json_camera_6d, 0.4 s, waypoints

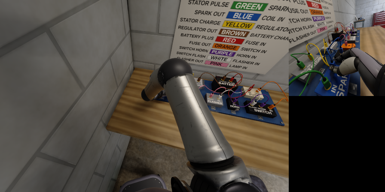R 152 -58 748, 22 -33 92, 97 20 -15, 3, tips 13 28 104, 14 49 106, 6 38 53, -9 36 48. Base. Head -14 52. Camera 616, 0 -62 -78
{"arm": {"position": [0.152, -0.058, 0.748], "rotation": [0.136, -0.920, -0.367, 0.967, 0.204, -0.155], "gripper": 0.003, "thumb": [0.013, 0.028, 0.104], "index": [0.014, 0.049, 0.106], "middle": [0.006, 0.038, 0.053], "ring": [-0.009, 0.036, 0.048]}, "base": [0.000, 0.000, 0.000], "head": [-0.248, 0.899]}

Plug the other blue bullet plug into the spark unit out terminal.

{"arm": {"position": [0.151, -0.055, 0.753], "rotation": [0.097, -0.927, -0.363, 0.965, 0.176, -0.192], "gripper": 0.000, "thumb": [0.015, 0.051, 0.094], "index": [0.018, 0.027, 0.095], "middle": [0.006, 0.038, 0.054], "ring": [-0.009, 0.036, 0.047]}, "base": [0.000, 0.000, 0.000], "head": [-0.248, 0.899]}
